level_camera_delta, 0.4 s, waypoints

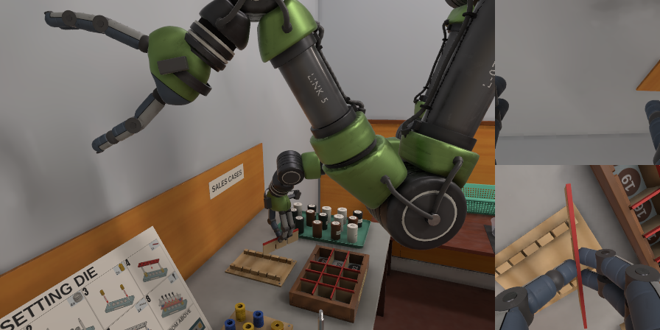R 75 491 903, 6 100 -7, 57 -9 -81, 0, tips 0 -7 145, 12 7 147, -12 8 146. L -198 4 408, -99 13 -3, 13 99 0, 126, tips 0 75 145, 12 -74 147, -12 -74 147. Base. Camera 604, -2 28 96, 100 6 0

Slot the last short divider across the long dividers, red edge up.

R583500485501562498500t500515493i500486494m500489495 L499500500500500500500 B500500500
